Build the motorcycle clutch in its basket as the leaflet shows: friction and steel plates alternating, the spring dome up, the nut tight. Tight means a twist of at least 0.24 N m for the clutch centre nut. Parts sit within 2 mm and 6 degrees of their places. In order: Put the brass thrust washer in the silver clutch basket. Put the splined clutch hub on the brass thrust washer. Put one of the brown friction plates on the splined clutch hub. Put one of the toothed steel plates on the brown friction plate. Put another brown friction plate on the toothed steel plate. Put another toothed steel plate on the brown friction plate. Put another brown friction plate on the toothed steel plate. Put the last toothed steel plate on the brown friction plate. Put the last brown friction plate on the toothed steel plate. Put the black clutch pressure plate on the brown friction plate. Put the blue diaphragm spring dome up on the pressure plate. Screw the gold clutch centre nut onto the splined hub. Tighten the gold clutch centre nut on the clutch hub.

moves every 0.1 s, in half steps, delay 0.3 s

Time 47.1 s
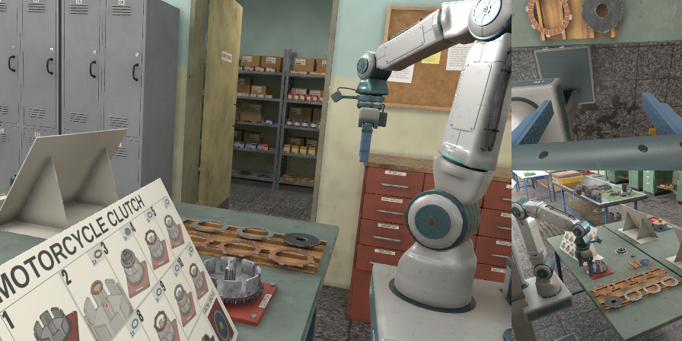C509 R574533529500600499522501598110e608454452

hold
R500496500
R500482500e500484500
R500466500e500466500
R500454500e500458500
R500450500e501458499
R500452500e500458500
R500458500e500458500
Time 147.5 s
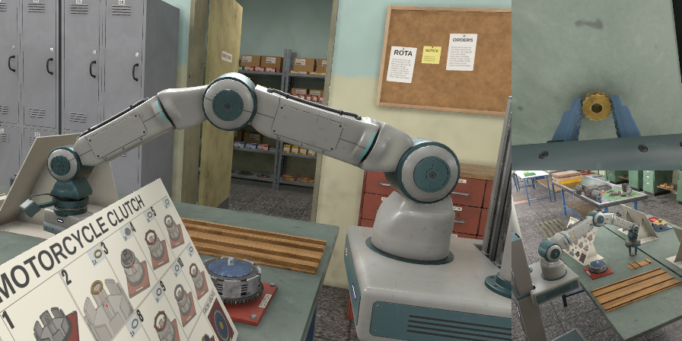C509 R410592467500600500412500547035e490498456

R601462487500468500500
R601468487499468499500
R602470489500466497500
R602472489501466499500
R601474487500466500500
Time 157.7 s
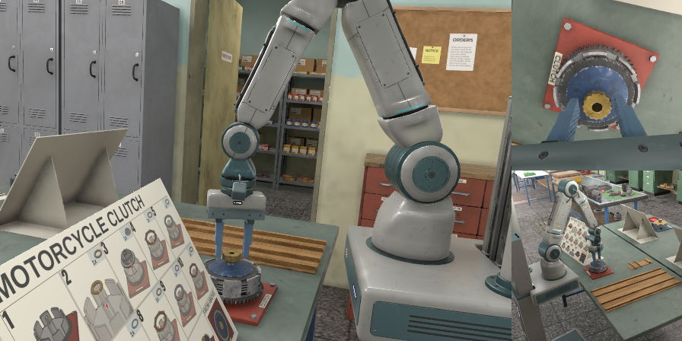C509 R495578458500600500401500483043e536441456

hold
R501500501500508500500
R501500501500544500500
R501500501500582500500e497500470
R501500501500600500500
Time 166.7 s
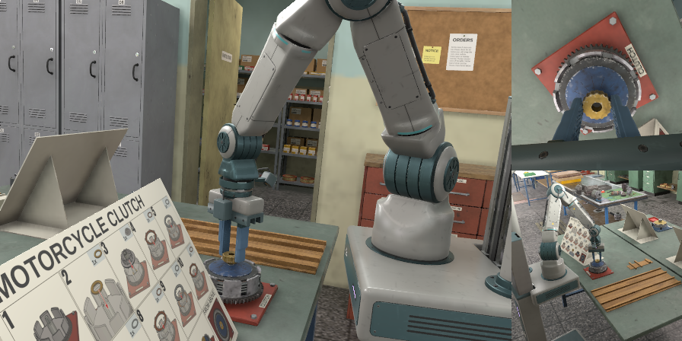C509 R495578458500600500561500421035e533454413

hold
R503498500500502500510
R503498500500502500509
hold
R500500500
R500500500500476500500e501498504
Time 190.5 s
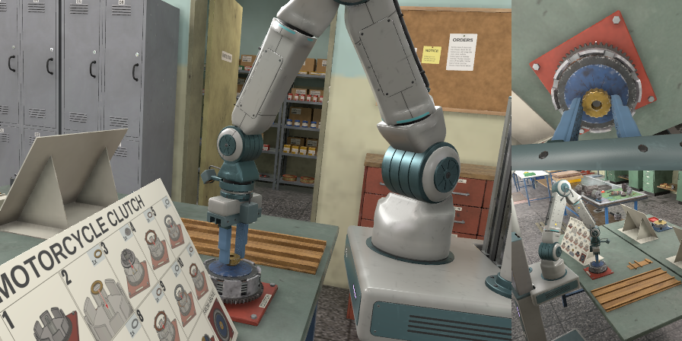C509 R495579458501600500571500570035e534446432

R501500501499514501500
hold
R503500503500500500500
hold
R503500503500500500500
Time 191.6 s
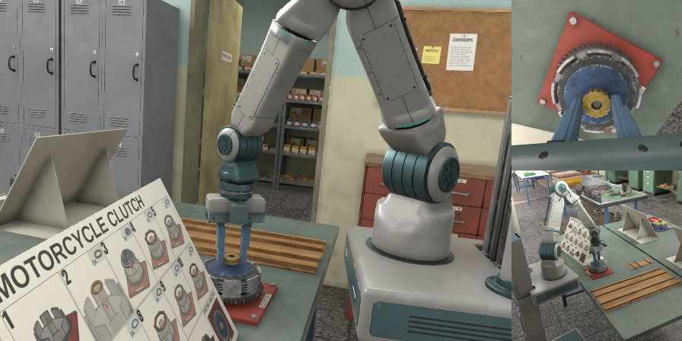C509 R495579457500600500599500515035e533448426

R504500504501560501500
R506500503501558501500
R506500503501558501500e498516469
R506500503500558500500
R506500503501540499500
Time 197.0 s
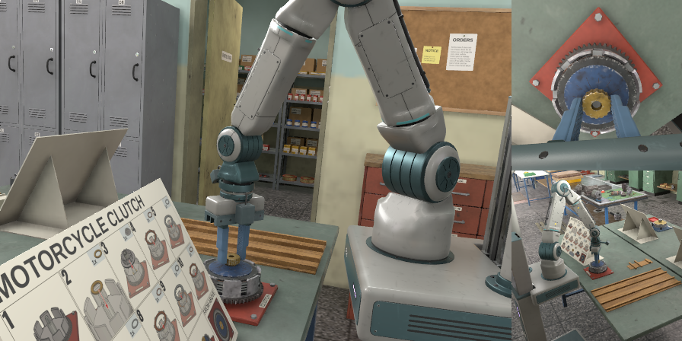C509 R495579458500600500585499552035e533447430

R503500500499528501500
R503500500499556501500e501508475
R501500501500564500500
R503500503501564501500
R503500503501566501500
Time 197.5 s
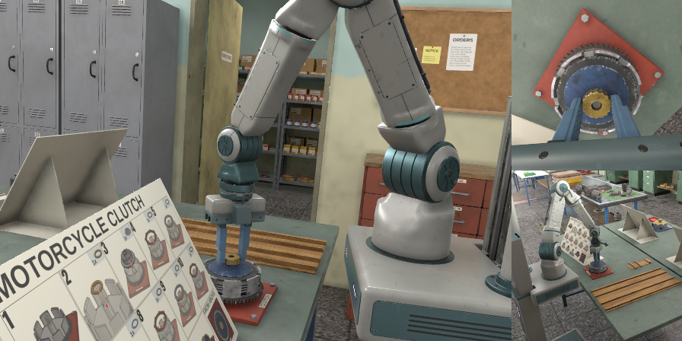C509 R495579458500600500597500525035e533448427

R504500502500566500500
R504500502500566500500
R504500502500566500500
R504500502501566501500
R506500503501566501500
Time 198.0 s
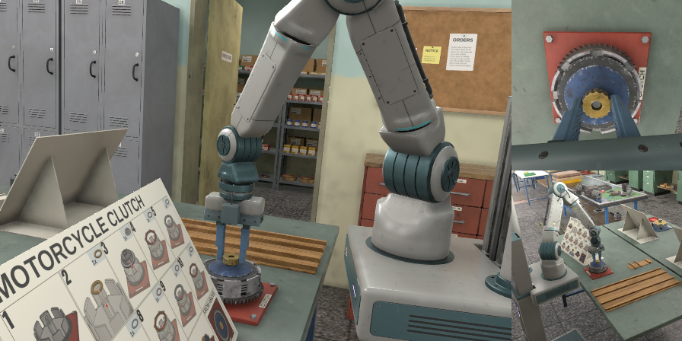C509 R495579458500600500593500464035e533451420

R506500503500568500500e498520466
R504500502500568500500
R506500500501568499500
R506500500500564500500
R503500500500542500500
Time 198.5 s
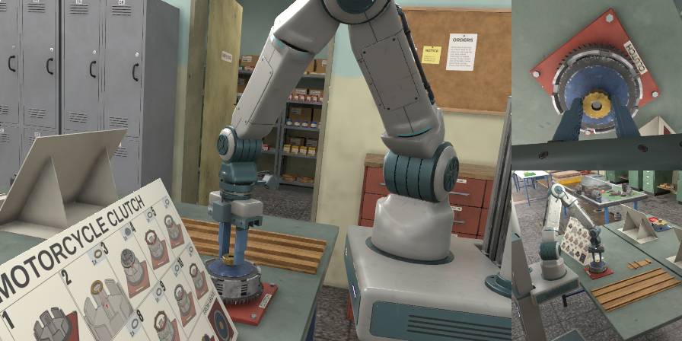C509 R495579458500600500556500417035e532455412

hold
hold
hold
R501500499500526500500
R501502499500552500500
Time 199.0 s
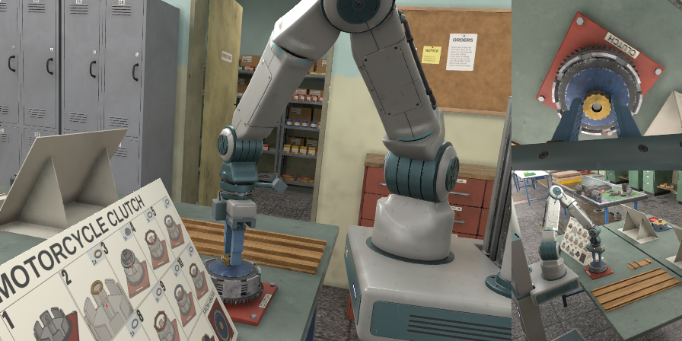C509 R495579458500600500535500406036e532458409

R503502500500560500500
R500502500501556501500
R500500500501536501500
R500500500500516500500e499510487
hold
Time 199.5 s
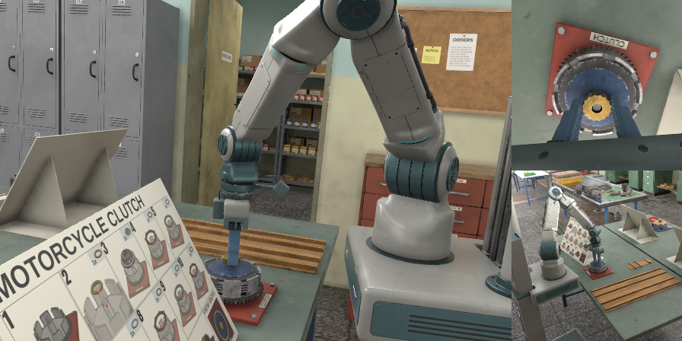C509 R495579458500600500496500400036e532461405

hold
R500500500500502500515
hold
hold
hold
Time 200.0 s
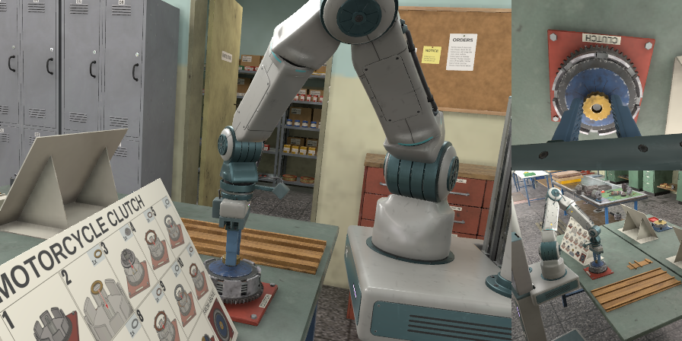C509 R495579458500600500490500401050e532462403

R501494501
R500462500
R500426500
R500414500
R499424501
R499454501
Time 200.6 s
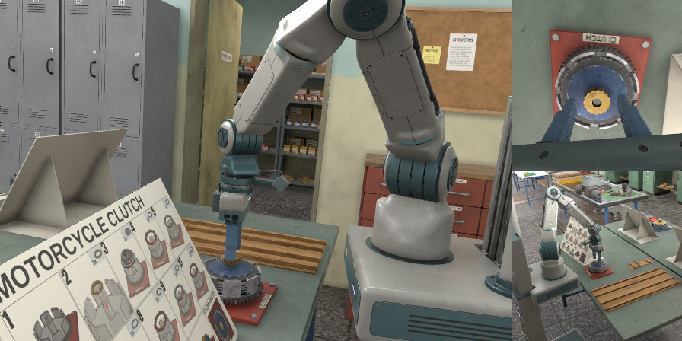C509 R495571458500600500489500401050e538458404

hold
R500498500
hold
hold
hold
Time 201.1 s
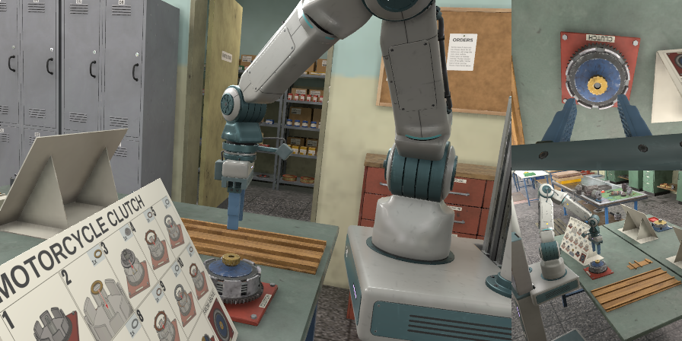C509 R495561458500600500489500401050e545454404

hold
hold
hold
hold
hold
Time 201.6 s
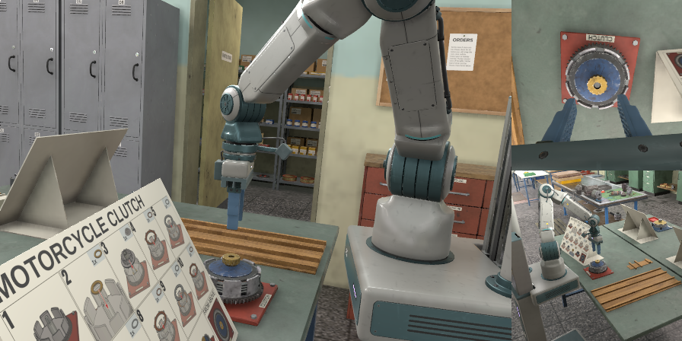C509 R495561458500600500489500401050e545454404

hold
hold
hold
hold
hold
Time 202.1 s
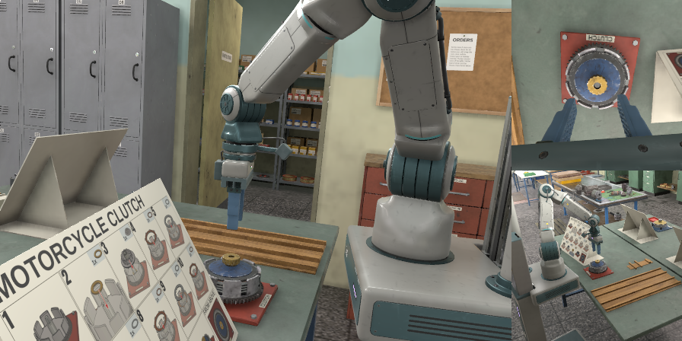C509 R495561458500600500489500401050e545454404

done
